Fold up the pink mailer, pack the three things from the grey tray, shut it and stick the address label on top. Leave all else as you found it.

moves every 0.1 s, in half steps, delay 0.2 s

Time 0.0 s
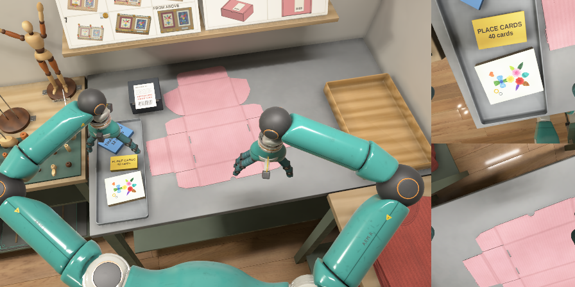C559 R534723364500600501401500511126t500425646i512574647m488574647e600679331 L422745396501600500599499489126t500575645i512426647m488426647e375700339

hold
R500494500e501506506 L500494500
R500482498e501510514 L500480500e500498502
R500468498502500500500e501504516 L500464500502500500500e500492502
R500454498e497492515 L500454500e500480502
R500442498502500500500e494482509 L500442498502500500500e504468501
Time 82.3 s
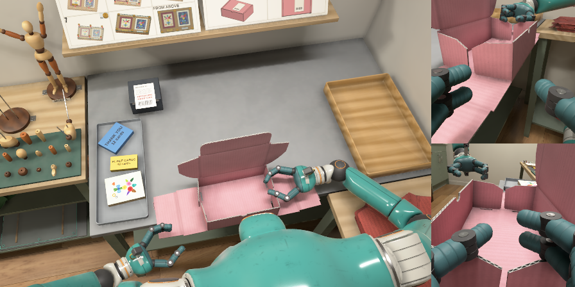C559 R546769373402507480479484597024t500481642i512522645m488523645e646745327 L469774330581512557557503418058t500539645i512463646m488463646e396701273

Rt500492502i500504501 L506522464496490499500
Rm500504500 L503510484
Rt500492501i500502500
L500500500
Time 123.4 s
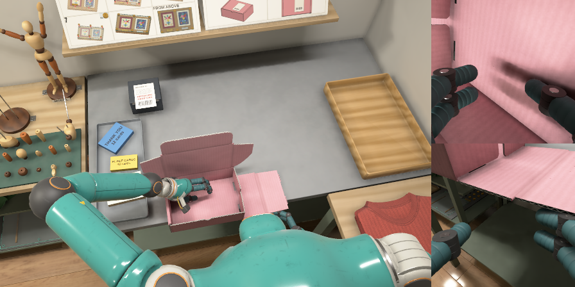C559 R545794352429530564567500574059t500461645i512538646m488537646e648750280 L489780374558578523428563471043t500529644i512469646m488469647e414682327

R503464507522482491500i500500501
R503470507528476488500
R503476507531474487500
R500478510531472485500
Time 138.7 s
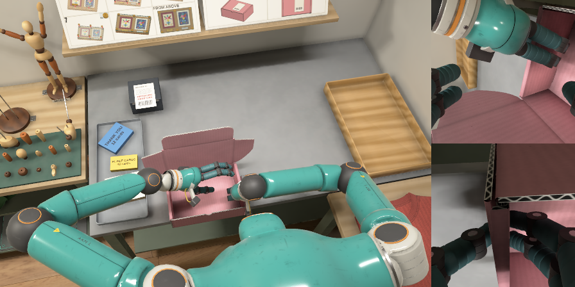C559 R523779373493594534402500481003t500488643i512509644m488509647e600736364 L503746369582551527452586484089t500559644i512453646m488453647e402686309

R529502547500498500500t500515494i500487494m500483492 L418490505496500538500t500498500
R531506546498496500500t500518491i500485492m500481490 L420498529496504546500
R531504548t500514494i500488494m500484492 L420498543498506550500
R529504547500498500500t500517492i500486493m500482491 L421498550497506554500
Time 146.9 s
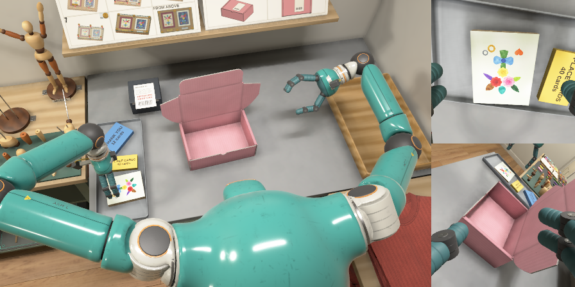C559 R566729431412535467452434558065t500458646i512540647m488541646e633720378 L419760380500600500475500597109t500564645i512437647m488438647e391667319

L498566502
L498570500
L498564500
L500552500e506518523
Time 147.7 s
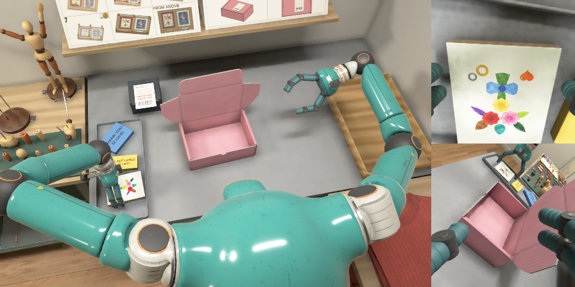C559 R566729431412535467452434557065t500458646i512540647m488541646e633719378 L418781380500600500475500597109t500564645i512437647m488438647e392676328

L500502500
hold
L500500500
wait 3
L500498500
hold
hold
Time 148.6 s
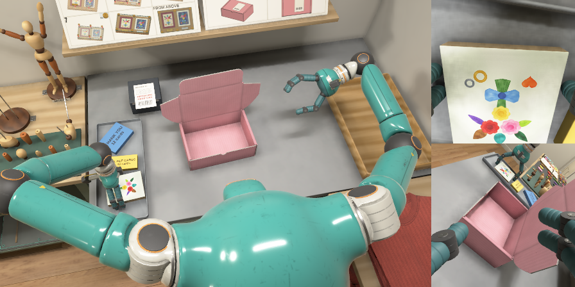C559 R566730431412535467452434558065t500458646i512540647m488541646e633720378 L418784380500600500475500597110t500564645i512437647m488438647e392677329

hold
Lt500493500i500505500m500504500
hold
Lt500495500i500505500m500504500
Li500505500m500504500
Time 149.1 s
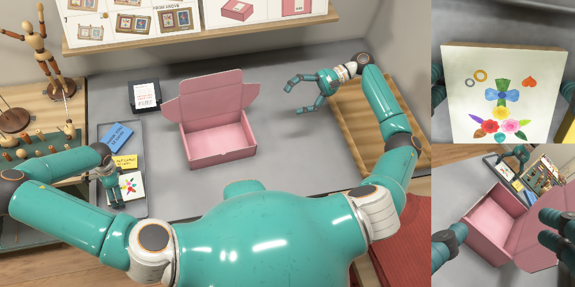C559 R566729431412535467452434558065t500458646i512540647m488541646e633720378 L418784380500600500475500597104t500561646i512439647m488440647e392677329

Lt500499500i500505500m500504500
Lt500503500i500501500m500504500
Lt500501500i500501500m500500499
Lt500495501i500504501m500502501
Lt500489501i500508501m500507501
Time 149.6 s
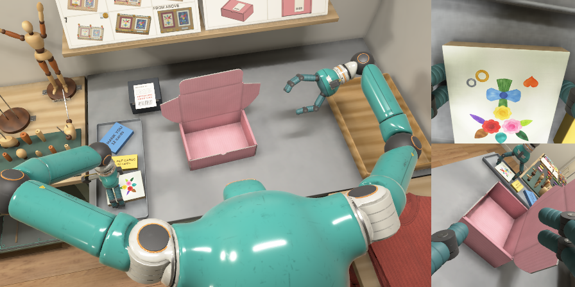C559 R566729431412535467452434558065t500458646i512540647m488541646e633720378 L418784380500600500475500597098t500559645i512444646m488444647e392677329

Lt500485501i500512501m500511501
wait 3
L498492500
L500482502
L509466506500494500500
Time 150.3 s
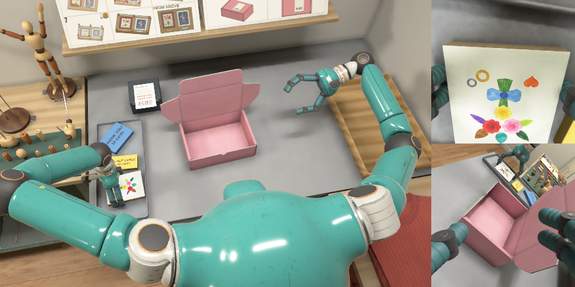C559 R566730431412535467452434558065t500458646i512540647m488541646e633720378 L418783380500600500475500597095t500557646i512445647m488445647e392677329

L522452512500486500500
L547444524500470502500
L571444536500454502500
L588448545500442500500e531482558
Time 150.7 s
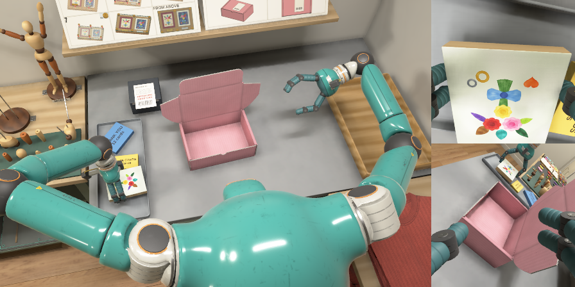C559 R566729431412535467452434558065t500458646i512540647m488541646e633720378 L421775382500600500467500594095t500557646i512445647m488445647e392674328

L598452548500436500500
L603454551500434502500
L603458553500432500500
L607468554500432500500e566490578
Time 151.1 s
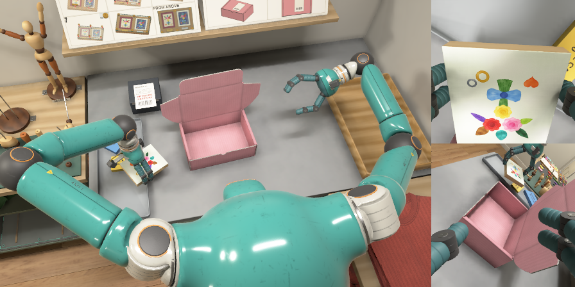C559 R566730431412535467452434558065t500458646i512540647m488541646e633720378 L441764392500600500430500572095t500557646i512445647m488445647e398670339

L610480556500436500500e576492581
L614490559502436500500e586500581
L616498559502436500500e593510576
L618498562502440500500e603512567
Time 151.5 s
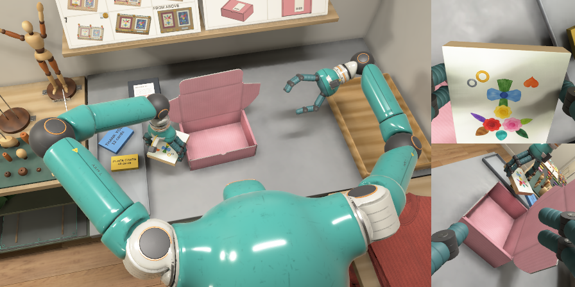C559 R566730431413535467452434558065t500458646i512540647m488541646e633720378 L464758404500600499405500530095t500557646i512445647m488445647e412668356

L616506557502444500500e608518560
L614518545502454500500e605526550
L605532529500468500500e595534538
L583550515500484498500e577542527
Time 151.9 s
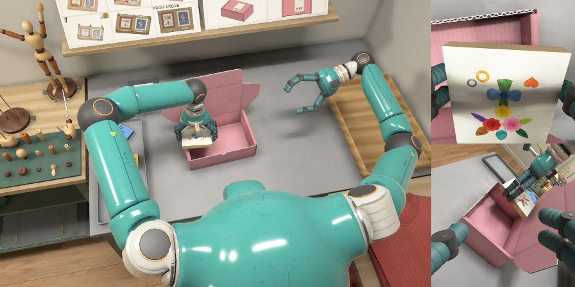C559 R566729431412535467452434558065t500458646i512540647m488541646e633720378 L490759418500600500401500486095t500557646i512445647m488445647e434671372

L554566505502494498500e554546517
L524576500e531548509
L506574499
L500562498
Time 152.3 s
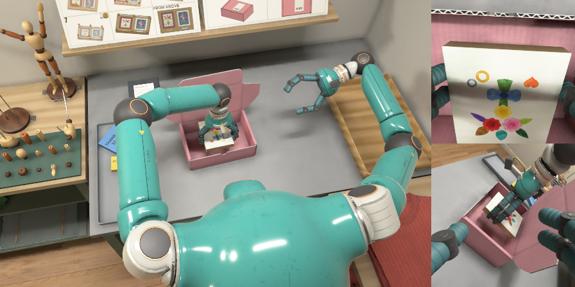C559 R566729431412535467452434558065t500458646i512540647m488541646e633720378 L506771421500600499403500475095t500557646i512445647m488445647e451680379

L500546500
L500528500
L498516500
hold
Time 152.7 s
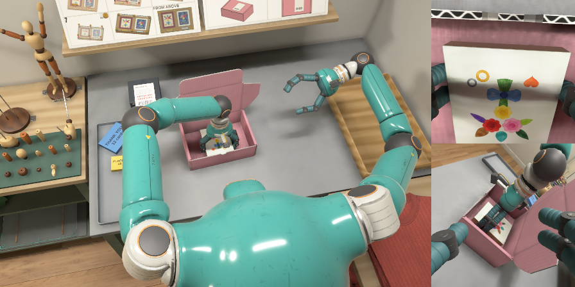C559 R566729431412535467452434558065t500458646i512540647m488541646e633720378 L506783421500600500403500475095t500558646i512445647m488445647e454689380

hold
hold
hold
L500500500500500500500
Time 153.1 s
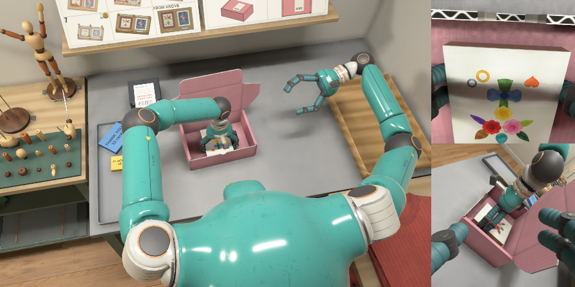C559 R566730431412535467452434558065t500458646i512540647m488541646e633720378 L506784421501600500403501475095t500558646i512446647m488445647e454690380

hold
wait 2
L500500500500500500500
hold
hold
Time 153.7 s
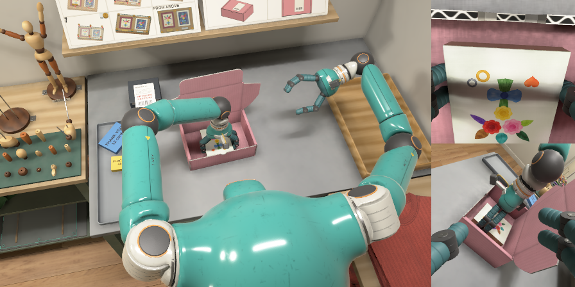C559 R566730431412535467452434558065t500458646i512540647m488541646e633720378 L506784421501600501403501475095t500558646i512446647m488446647e454690380

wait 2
Lt500494500i500505500m500504500
Lt500501500i500499500m500499500
Lt500502500i500498500m500498500
Lt500502500i500497500m500497500
Lt500503500i500496500m500496500
Lt500504500i500495500m500494500
Li500496500
Li500497500
hold
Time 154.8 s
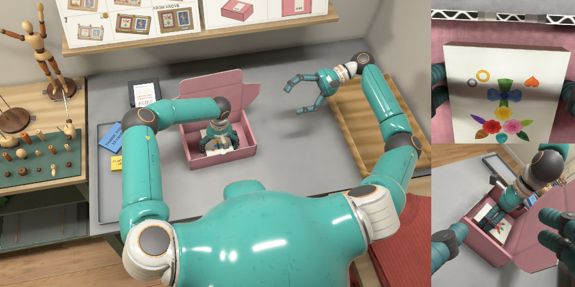C559 R566729431412535467452434558065t500458646i512540647m488541646e633720378 L506784421501600501403501475105t500562645i512441647m488440647e454690380

hold
L500490500500500502500
L498472500t500499500
L494440501
L488408500
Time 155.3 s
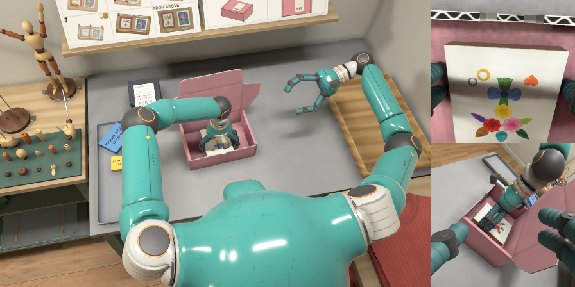C559 R566730431412535467452434558065t500458646i512540647m488541646e633720378 L506782421500600500403500475109t500564645i512438647m488438647e454690380

L462404498498502502500e457432489
L430420495498504502500e436438480
L401446488500508500500e412456467
L380468480502514498500e396468455
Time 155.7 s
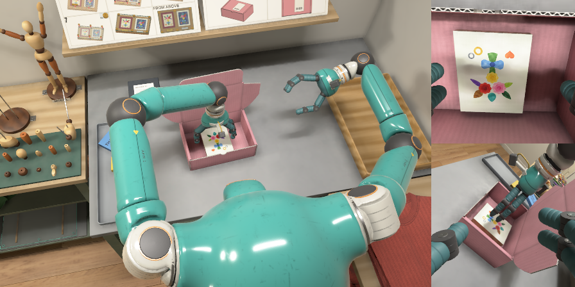C559 R566730431412535467452434558065t500458646i512540647m488541646e633720378 L500764420500600500403500476108t500563645i512438647m488438647e448678378

L369488473502518498500e394480444
L365498468500520500500e397488437
L367498468502522500500e404490430
L366502466502524500500e411494425
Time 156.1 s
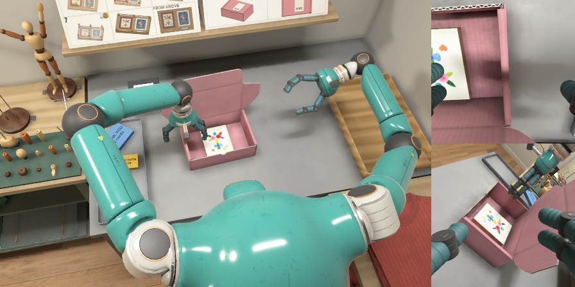C559 R566729431412535467452434558065t500458646i512540647m488541646e633720378 L474758415501600502401501487108t500563645i512438647m488438647e426671368

L367500480502526500500e425498427
L372502499502530498500e443506438
L376504526504534499500e462514459
L380506551506540499500e481522483
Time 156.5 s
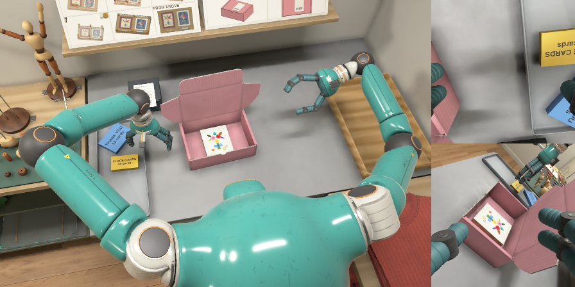C559 R566729431412535467452434558065t500458646i512540647m488541646e633720378 L445758409501600504400501506108t500563645i512438647m488438647e407669352

L384510564504544499500e495532503
L389506569506544499500e506534515
L412508557506536501500
L439506539504524501500
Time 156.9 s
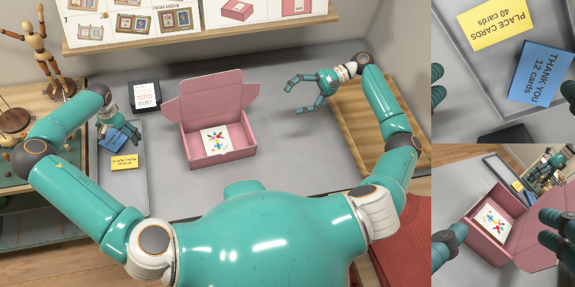C559 R566729431412535467452434558065t500458646i512540647m488541646e633720378 L418759420505600507406502535108t500563645i512438647m488438647e402674346

L466502521504514501500
L487500508
hold
hold
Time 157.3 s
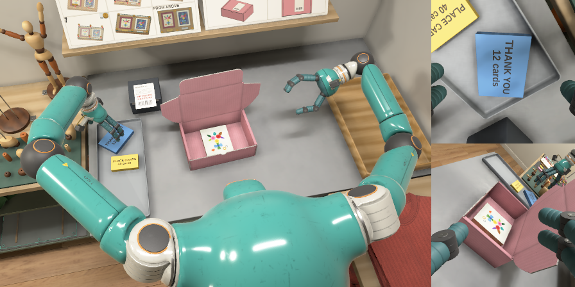C559 R566729431412535467452434558065t500458646i512540647m488541646e633720378 L406760427506599509413501550108t500563645i512438647m488438647e404680350

hold
hold
L503512505t500495500i500504500m500505500
L509528510
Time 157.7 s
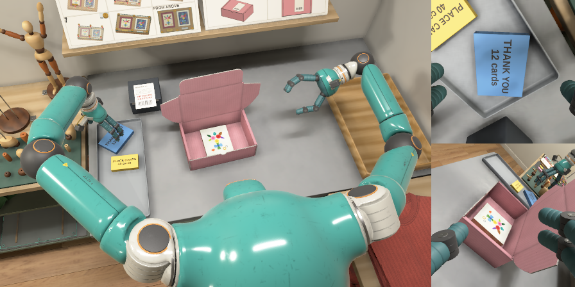C559 R566729431412535467452434558065t500458646i512540647m488541646e633720378 L406760427505599509413500550108t500563645i512438647m488438647e404680350

L514548516i500504500m500505500
L515562523t500498500i500504500m500504500
L517566521t500498500i500504500
L514562516500498500500t500498500m500502500
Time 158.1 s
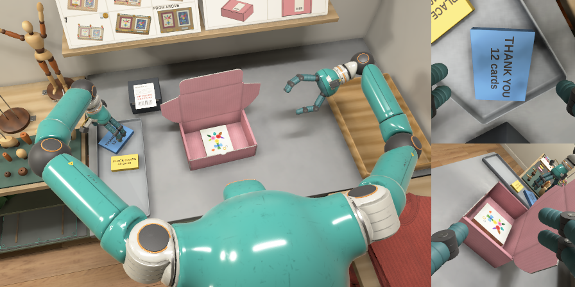C559 R566730431412535467452434558065t500458646i512540647m488541646e633720378 L408767429506599509413500550099t500559645i512442647m488443647e406684353

L507550509t500500501m500502500
L504540503t500495501i500505500m500506500e516520513
L502528502t500499500i500501500m500501500e511510508
L500518502t500494500i500505500m500504500e505510505
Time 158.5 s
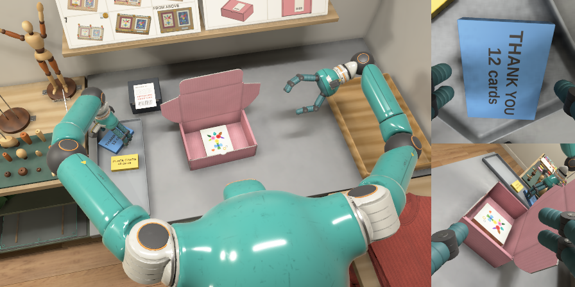C559 R566729431412535467452434558065t500458646i512540647m488541646e633720378 L410780432506599509413501549095t500557646i512445647m488446647e411693358

Lt500501499i500498500m500497500
L500500500
Lm500497500
Lt500501500
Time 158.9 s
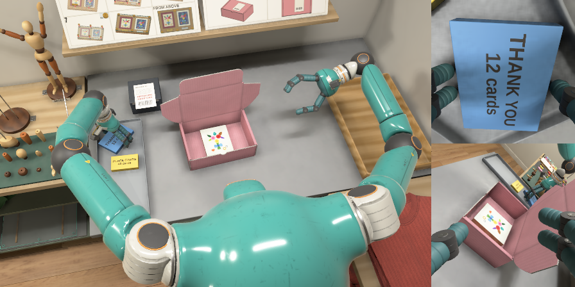C559 R566730431412535467452434558065t500458646i512540647m488541646e633720378 L411783433506599509413500549090t500554646i512447647m488447647e413695359

Lt500495500i500504500m500504500
Lt500493500m500505500
Lt500495500i500505500m500505500
Li500505500m500505500
Lt500499500i500505500m500505500
Li500505500m500505500
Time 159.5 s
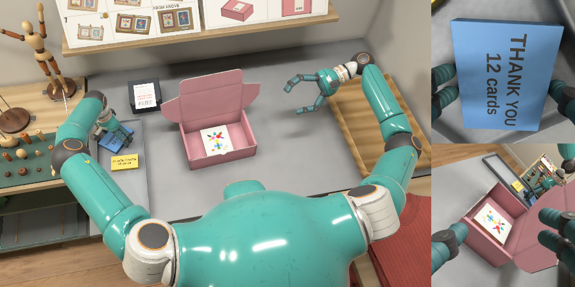C559 R566729431412535467452434558065t500458646i512540647m488541646e633720378 L411783433506599509413500549083t500550645i512450647m488450647e413695359

Lt500497500i500505500m500505500
Lt500496500i500505500m500501500
Lt500501500i500505500
Lt500498500i500502500m500503500
Lt500492500i500505500m500507500
Lt500486500i500509500m500510500
Li500510500
Lt500486499i500511499m500511499
hold
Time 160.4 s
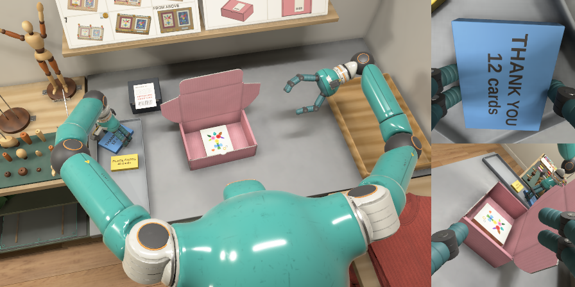C559 R566729431412535467452434558065t500458646i512540647m488541646e633720378 L411783433505599509413500549074t500547645i512456646m488456647e413695359

hold
L500494500
L500484500
L507466495500496500500
L519450485500492500500
L540442464500484500500
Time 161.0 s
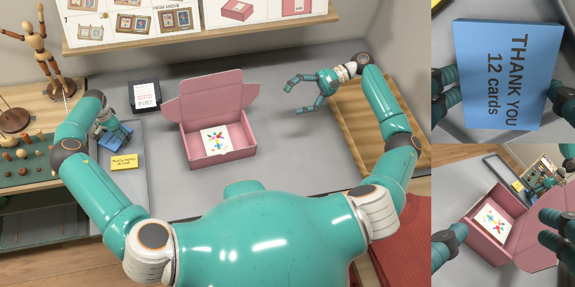C559 R566730431412535467452434558065t500458646i512540647m488541646e633720378 L411781433505599509413500548074t500547645i512456646m488456647e412694359

L562442443500474502500
L578444430500466502500e472426461
L589448423498462500500e481432467
L595454426498462498500e491446478
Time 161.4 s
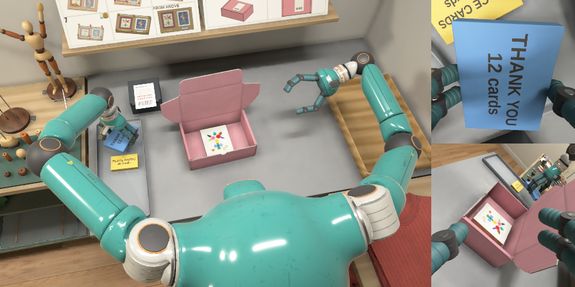C559 R566729431412535467452434558065t500458646i512540647m488541646e633720378 L421768424503599510406499535074t500547645i512456646m488456647e405682352

L599462437498464498500e505458495
L607472465500468500500
L617482493500472500500
L625494514498474500500
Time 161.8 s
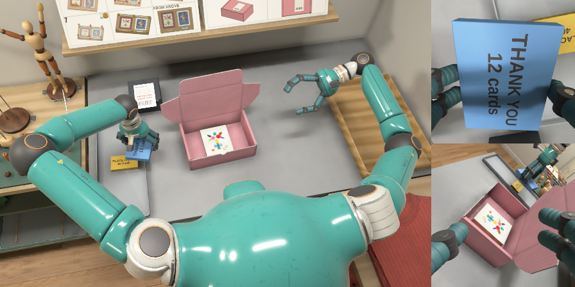C559 R566729431412535467452434558065t500458646i512540647m488541646e633720378 L442759410501599511400500508074t500547645i512456646m488456647e403670347

L627498527498476500500e583502576
L626500533500478500500e593502574
L628502533500480500500e601508567
L626508537500482498500e604518559
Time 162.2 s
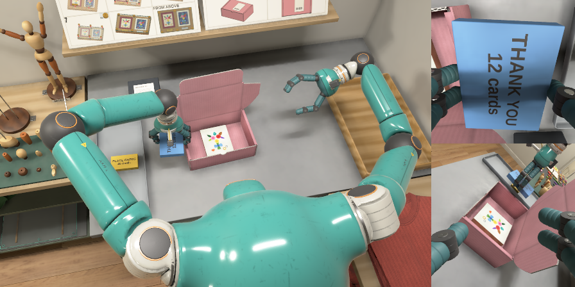C559 R566730431413535467452434558065t500458646i512540647m488541646e633720378 L469758414498599510401500489074t500547645i512456646m488456647e417668361

L619514540500484498500e605526550
L599534538500490500500
L575550535502496500500
L545564522
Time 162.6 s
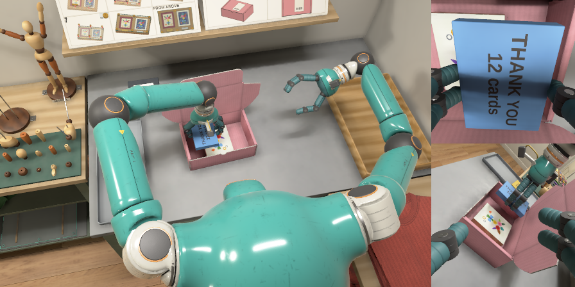C559 R566729431412535467452434558065t500458646i512540647m488541646e633720378 L496760423498600509403500477074t500547645i512456646m488456647e439672375

L520566511
L505558505
L500544502e510524502
L498528500
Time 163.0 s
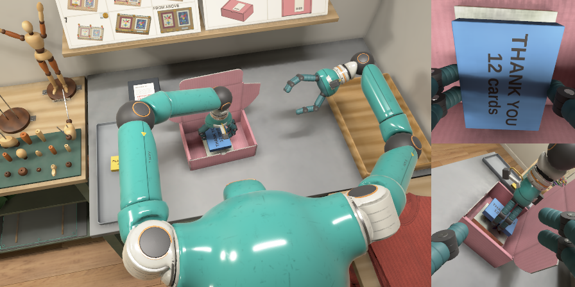C559 R566730431412535467452434558065t500458646i512540647m488541646e633720378 L504774427497599510403500475074t500547645i512456646m488456647e452683379

L500514498
L500506498
hold
hold
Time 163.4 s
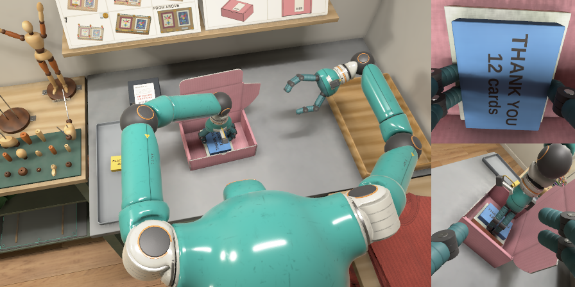C559 R566729431412535467452434558065t500458646i512540647m488541646e633720378 L504779427498599510403500476074t500548645i512456646m488456647e454687380

L500500500500500500500
hold
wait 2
Lt500492500i500506500m500506500
Lt500499500i500501500m500501500
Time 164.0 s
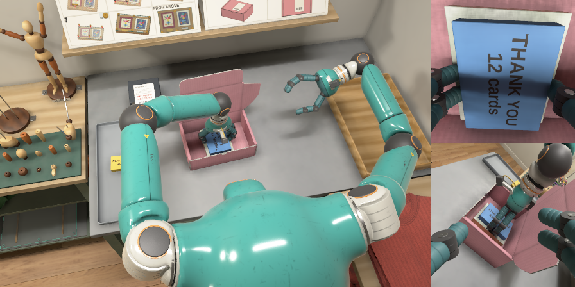C559 R566730431412535467452434558065t500458646i512540647m488541646e633720378 L504779427498599510403501476074t500548645i512456646m488456647e453687380

Lt500501500i500499500m500499500
Lt500502500i500497500m500497500
Lt500503500i500496500m500496500
Lt500505500i500492500m500493500
Li500492500
Lt500501500i500495500
Li500499500
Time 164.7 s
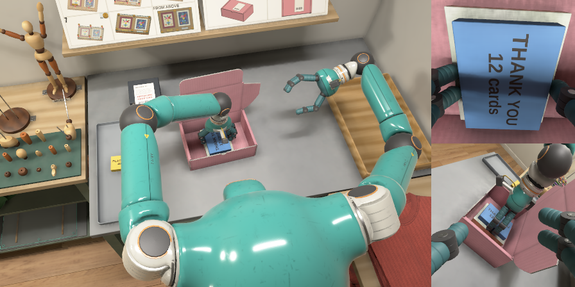C559 R566729431412535467452434558065t500458646i512540647m488541646e633720378 L504779427498599510403501476084t500552645i512451646m488451647e453687380

hold
L500494500
L500476500
L494452497
L480426489
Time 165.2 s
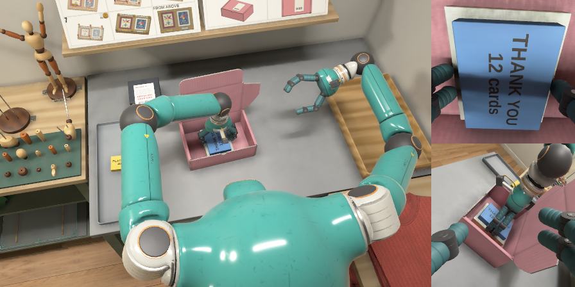C559 R566729431412535467452434558065t500458646i512540647m488541646e633720378 L504778427498599510403500476089t500553645i512447646m488448647e453687380

L459418479498496500500
L428432468498490500500e427438474
L401456460498482500500e411446461
L381478460498472500500e402464454
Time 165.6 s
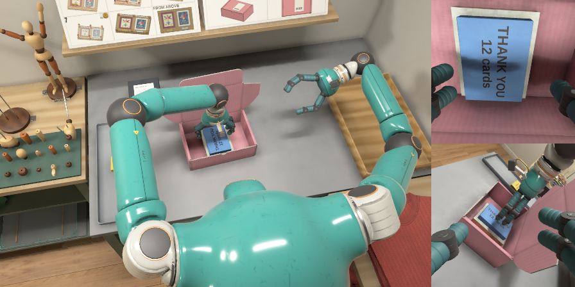C559 R566729431412535467452434558065t500458646i512540647m488541646e633720378 L500764425498599510403501475089t500553645i512447646m488448647e446677377

L372490463498464500500e401478445
L368498464496460497500e404488440
L369496469496458497500e414488433
L372502467496456497500e422494433
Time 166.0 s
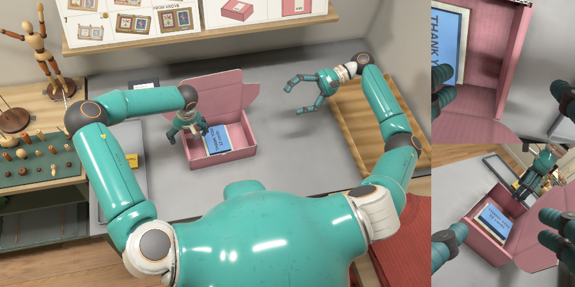C559 R566730431412535467452434558065t500458646i512540647m488541646e633720378 L476758415497600509410501456089t500553645i512447646m488448647e425669367

L383500473498454498500e437494437
L402504482496446497500
L422500493496436497500
L443504501494430497500
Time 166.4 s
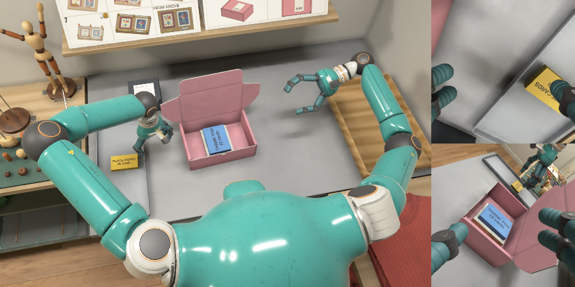C559 R566730431412535467452434558065t500458646i512540647m488541646e633720378 L448758408497600506430502429089t500553645i512447646m488448647e408667352

L456506507496426497500
L462506508496428497500e498502498
L465504506496436497500e498498498
L475502506498454498500
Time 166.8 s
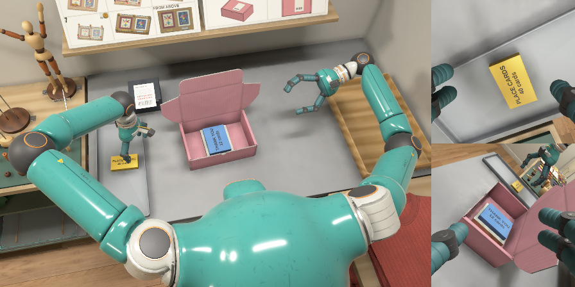C559 R566730431412535467452434558065t500458646i512540647m488541646e633720378 L434759407498600502474502403089t500553645i512447646m488448647e404668347

L486504502498470500500
hold
hold
L500500500
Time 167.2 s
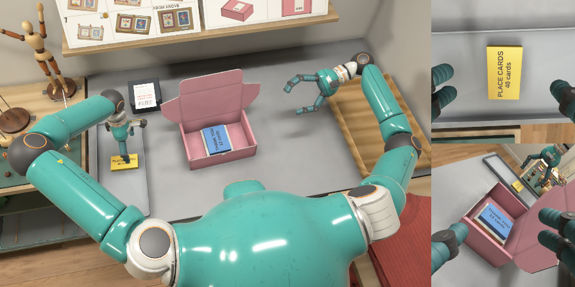C559 R566730431412535467452434558065t500458646i512540647m488541646e633720378 L429759408500600500511500401089t500553645i512447646m488448647e403668346

hold
L498504500t500495500i500508500m500507500
L494516499i500511500m500510500
L486534498i500506500m500505500
L478554496t500498500i500505500m500505500
